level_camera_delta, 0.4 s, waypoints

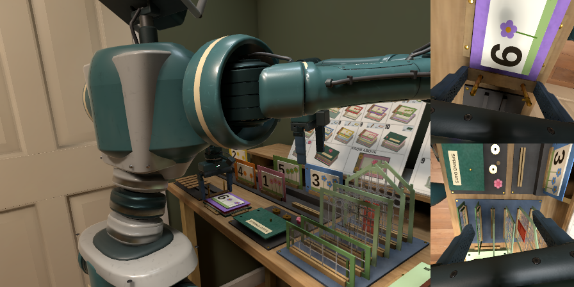R 238 189 706, 6 100 6, 70 -8 71, 94. L -23 383 970, 0 100 0, -86 0 -51, 104. Base. Camera 409, -2 20 98, 100 7 0

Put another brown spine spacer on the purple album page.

R500500500500501501500 L500502500501500500506 B500500500
